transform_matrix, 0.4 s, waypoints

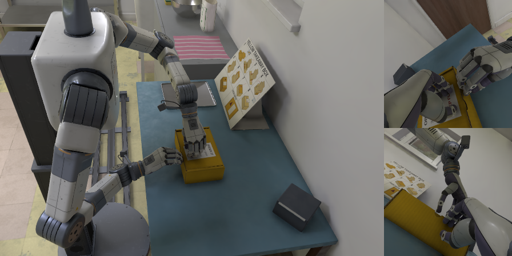R 333 -17 858, 86 20 -47, 45 10 88, 14, tips 15 32 124, 20 61 126, 4 61 125, -12 62 121, -27 64 109. L 382 -2 888, 0 2 -100, -22 98 2, 27, tips 15 -26 125, 21 -67 126, 5 -68 125, -12 -68 121, -28 -70 109. Base. Camera 196 -828 1761, 17 73 -67, 99 -15 8
right matrix: -0.221 0.455 0.863 0.333 0.975 0.101 0.197 -0.017 0.002 0.885 -0.466 0.858; gripper: 0.014; thumb: 0.015 0.032 0.124; index: 0.020 0.061 0.126; middle: 0.004 0.061 0.125; ring: -0.012 0.062 0.121; little: -0.027 0.064 0.109
left matrix: -0.975 -0.221 -0.002 0.382 -0.221 0.975 0.021 -0.002 -0.002 0.021 -1.000 0.888; gripper: 0.027; thumb: 0.015 -0.026 0.125; index: 0.021 -0.067 0.126; middle: 0.005 -0.068 0.125; ring: -0.012 -0.068 0.121; little: -0.028 -0.070 0.109
base: 0.000 0.000 0.000

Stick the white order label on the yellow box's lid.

right matrix: -0.222 0.456 0.862 0.322 0.975 0.102 0.198 -0.018 0.002 0.884 -0.467 0.870; gripper: 0.015; index: 0.021 0.061 0.126; middle: 0.004 0.062 0.125; ring: -0.013 0.061 0.122
left matrix: -0.976 -0.219 -0.006 0.381 -0.219 0.975 0.026 -0.002 0.000 0.026 -1.000 0.912; index: 0.022 -0.068 0.126; middle: 0.004 -0.068 0.126; little: -0.028 -0.071 0.109
